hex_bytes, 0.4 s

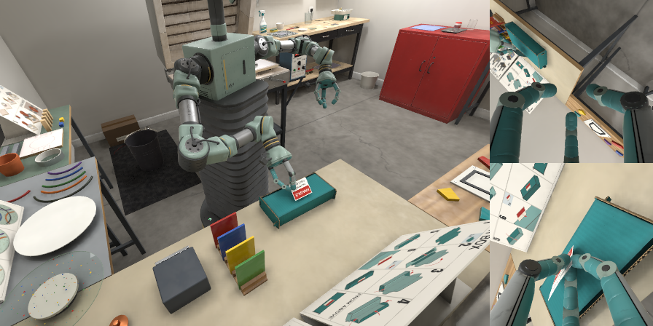R 122 590 587, 36 64 -68, -31 77 56, 0, tips 0 -10 146, 6 2 146, -6 2 146. L 352 501 1042, -7 67 -74, 6 75 66, 47, tips 0 32 146, 28 -16 146, -27 -16 146. Base. Camera 1549, -4 63 78, 100 7 0

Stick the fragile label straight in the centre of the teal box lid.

8038808444817FC801FFF800800800800800800800800800800800800800800800AB5800800800800800800800800800800800800
